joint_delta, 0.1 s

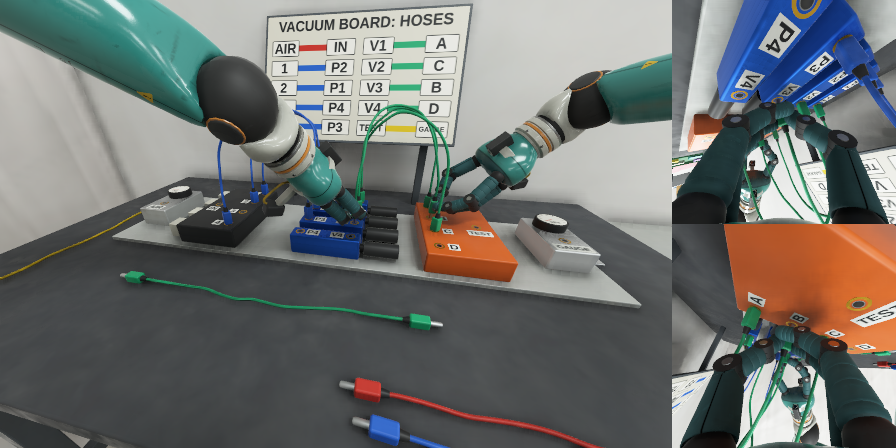R joints 72 52 -69 56 -48 62 -15, 598 -189 75, 11 71 -70, -94 -15 -30, 0, tips 0 -8 144, 12 -1 143, -12 14 148. L joints 97 40 -105 95 -138 27 133, 568 -22 74, 53 -48 -70, 84 44 33, 0, tips 0 9 144, 12 3 143, -12 -12 147. Torso joints 484. Base. Head 0 29. Camera 199 0 247, 88 0 -48, 0 -100 0

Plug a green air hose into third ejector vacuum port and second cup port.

R499496500494500501497500t500513494i500496498m500481492 L498498499496500499500501t500483492i500506496m500523489 B500500500
